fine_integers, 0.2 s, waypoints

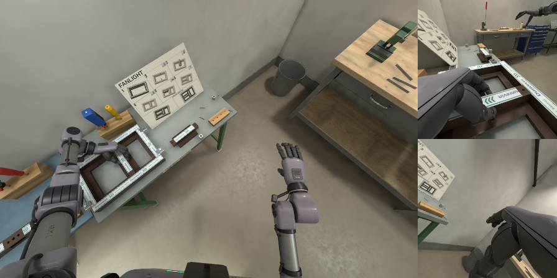R 402 -292 197, 61 -5 -79, 79 14 60, 96, tips 15 -12 123, 26 105 124, 5 106 125, -16 106 122, -40 102 103. L 371 473 50, -40 -39 -83, -69 73 -1, 24, tips 15 -28 124, 22 -67 125, 5 -67 125, -12 -66 122, -32 -66 109. Base. Camera 216 4 845, 36 3 -93, 8 -100 0
40192,-29194,19654,16992,19148,5237,9600,1502,-1206,12306,2592,10543,12444,500,10634,12532,-1610,10620,12174,-3973,10203,10318,37055,47346,4986,9490,-23941,3078,2446,1510,-2758,12404,2226,-6700,12524,500,-6709,12482,-1250,-6634,12163,-3208,-6621,10937,0,0,0

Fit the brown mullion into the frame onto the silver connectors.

40211,-29179,19658,16992,19149,5241,9600,1499,-1201,12307,2591,10539,12445,500,10631,12533,-1610,10615,12175,-3972,10200,10320,37147,47457,4484,9484,-23958,3058,914,1710,-5258,11504,2126,-5399,12124,500,-6034,12285,-1251,-6159,12083,-3508,-6520,10937,13,-13,0
